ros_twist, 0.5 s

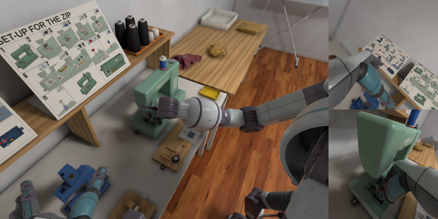R 685 140 87, 23 18 -95, 62 -79 0, 10, tips 21 37 153, 23 79 155, 9 55 93. L 420 598 455, 87 -37 -32, -42 -90 -9, 119, tips 21 13 152, 30 -130 154, 6 -130 154. Base. Camera 160 566 850, 50 -48 -72, -68 -73 1

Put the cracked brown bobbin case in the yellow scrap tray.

right_twist: {linear: {x: 0.001, y: 0.000, z: -0.004}, angular: {x: 0.00, y: 0.00, z: 0.00}}
right_gripper: {position: 0.005}
right_thumb: {thumb_x: 0.000, thumb_y: 0.009, thumb_z: 0.000}
right_index: {index_x: 0.002, index_y: -0.010, index_z: 0.000}
right_middle: {middle_x: 0.000, middle_y: 0.000, middle_z: 0.000}
left_twist: {linear: {x: 0.000, y: 0.000, z: 0.000}, angular: {x: 0.00, y: 0.00, z: 0.00}}
left_gripper: {position: 0.119}
left_thumb: {thumb_x: 0.000, thumb_y: 0.000, thumb_z: 0.000}
left_index: {index_x: 0.000, index_y: 0.000, index_z: 0.000}
left_middle: {middle_x: 0.000, middle_y: 0.000, middle_z: 0.000}
cmd_vel: {linear: {x: 0.000, y: 0.000}, angular: {z: 0.000}}
